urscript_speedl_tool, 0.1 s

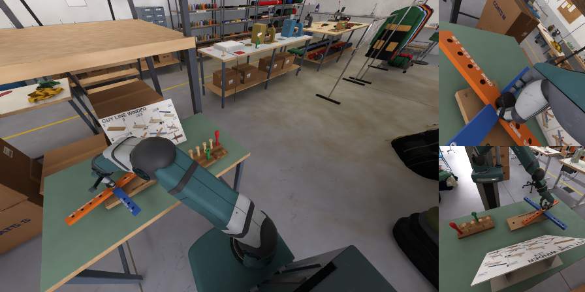R -538 647 358, 0 100 0, -92 0 39, 23, tips 17 19 124, 14 71 125, 7 45 69. Base. Head -25 47. Camera 753, 0 73 69, 100 0 0

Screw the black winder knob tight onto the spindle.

speedl(in_tool([0.000, 0.000, 0.000, 0.00, 0.00, 0.00]), a=5)
rq_move(193)
set_thumb([-0.081, 0.020, -0.006])
set_index([0.067, -0.013, -0.001])
set_middle([0.000, 0.000, 0.000])
set_base([0.000, 0.000, 0.00])
set_head([0.00, 0.00])
